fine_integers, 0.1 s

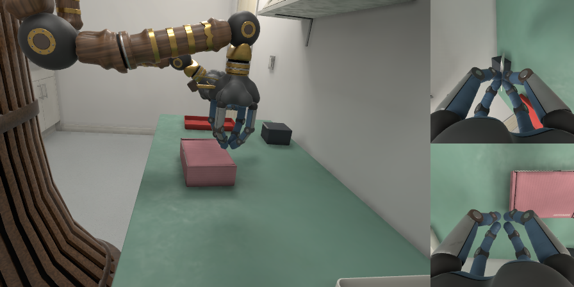R 624 -196 1023, -1 0 -100, 65 76 -1, 16, tips 0 -18 179, 18 0 179, 0 18 179, -18 0 179. L 717 151 1048, 83 2 -56, -38 -72 -59, 2, tips 0 10 177, 12 0 175, 1 -12 176, -10 -1 177. Base. Camera 483 -849 1266, 15 92 -36, 99 -12 9
62435,-19639,102264,-10852,-29397,79,1615,0,-1784,17919,1752,14,17883,-9,1791,17873,-1780,-15,17900,71674,15097,104836,-23103,9221,-12103,237,0,996,17719,1177,-49,17510,88,-1201,17570,-999,-91,17683,0,0,0

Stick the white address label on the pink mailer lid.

62660,-18474,100887,-10742,-29502,2,1610,0,-1807,17930,1743,13,17925,-9,1770,17895,-1736,-16,17908,68300,11413,104769,-23042,9094,-12130,43,0,114,17129,132,-44,16830,0,-48,16888,479,12,16793,-1,-4,0
